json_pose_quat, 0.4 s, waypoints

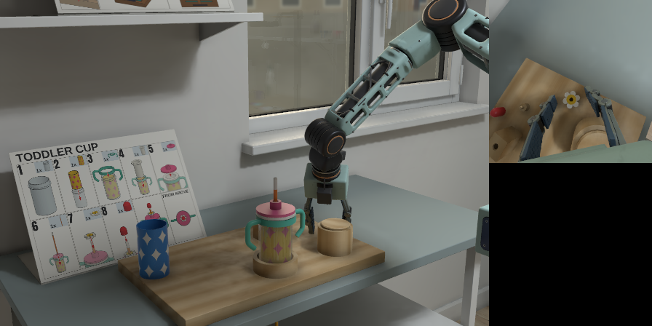R 556 63 851, 30 -34 -89, -76 -65 -1, 68. Camera -408 983 1362, 79 -55 -25, -58 -82 -2
{"arm": {"position": [0.556, 0.063, 0.851], "rotation": [0.094, 0.884, -0.406, 0.213], "gripper": 0.068}}

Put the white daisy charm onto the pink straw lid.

{"arm": {"rotation": [0.093, 0.884, -0.405, 0.213], "gripper": 0.037}}
